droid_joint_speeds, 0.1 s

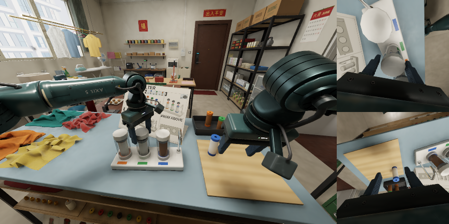R joints 122 59 -86 139 -75 99 -89, 323 -208 204, 34 -7 -94, 20 98 0, 63. L joints 108 22 -97 86 -73 91 -66, 484 65 143, 0 0 -100, -77 63 0, 67. Torso joints 296. Base. Head -5 28. Camera 120 -8 433, 88 -8 -46, -9 -100 0

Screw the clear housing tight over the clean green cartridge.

[-0.01, -0.01, -0.01, 0.00, -0.02, -0.01, 0.01, 0.43, 0.09, -0.02, -0.17, -0.01, 0.09, -0.12, 1.92, 0.39, 0.004, 0.000, 0.000, 0.00, 0.00, 0.00]
